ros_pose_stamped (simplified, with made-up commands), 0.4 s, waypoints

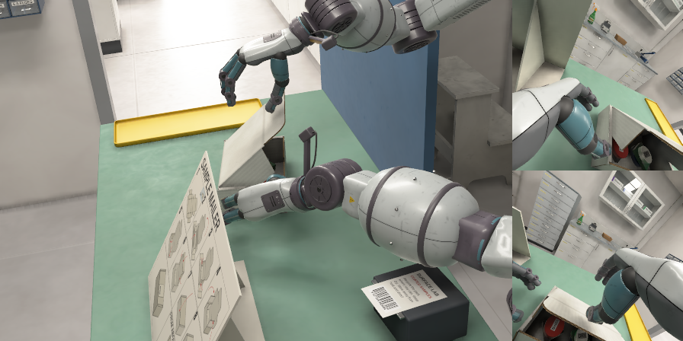R 668 -285 1085, 30 -7 -95, 93 -22 31, 63, tips 21 16 153, 30 99 155, 6 99 154. L 708 -143 940, -2 -88 -48, -97 -10 21, 87, tips 21 -4 153, 30 -112 155, 6 -112 154. Base. Camera 893 1017 1675, -14 -85 -50, -97 22 -9
right_pose: {position: {x: 0.6679, y: -0.2852, z: 1.0847}, orientation: {x: 0.774, y: 0.614, z: 0.097, w: 0.120}}
right_gripper: {position: 0.0629}
right_thumb: {thumb_x: 0.0210, thumb_y: 0.0159, thumb_z: 0.1531}
right_index: {index_x: 0.0300, index_y: 0.0991, index_z: 0.1548}
right_middle: {middle_x: 0.0056, middle_y: 0.0994, middle_z: 0.1544}
left_pose: {position: {x: 0.7078, y: -0.1427, z: 0.9398}, orientation: {x: 0.672, y: -0.535, z: 0.311, w: 0.407}}
left_gripper: {position: 0.0872}
left_thumb: {thumb_x: 0.0213, thumb_y: -0.0042, thumb_z: 0.1534}
left_index: {index_x: 0.0299, index_y: -0.1118, index_z: 0.1549}
left_middle: {middle_x: 0.0057, middle_y: -0.1118, middle_z: 0.1544}
base: {forward: 0.0000, left: 0.0000, turn_left: 0.000}

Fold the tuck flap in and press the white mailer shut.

right_pose: {position: {x: 0.6653, y: -0.2851, z: 1.0824}, orientation: {x: 0.774, y: 0.613, z: 0.102, w: 0.123}}
right_gripper: {position: 0.0627}
right_thumb: {thumb_x: 0.0209, thumb_y: 0.0163, thumb_z: 0.1530}
right_index: {index_x: 0.0300, index_y: 0.0990, index_z: 0.1548}
right_middle: {middle_x: 0.0056, middle_y: 0.0993, middle_z: 0.1544}
left_pose: {position: {x: 0.7035, y: -0.1681, z: 0.9330}, orientation: {x: 0.653, y: -0.534, z: 0.341, w: 0.416}}
left_gripper: {position: 0.0870}
left_thumb: {thumb_x: 0.0206, thumb_y: -0.0044, thumb_z: 0.1533}
left_index: {index_x: 0.0299, index_y: -0.1120, index_z: 0.1549}
left_middle: {middle_x: 0.0057, middle_y: -0.1119, middle_z: 0.1545}
base: {forward: -0.0001, left: -0.0001, turn_left: 0.000}
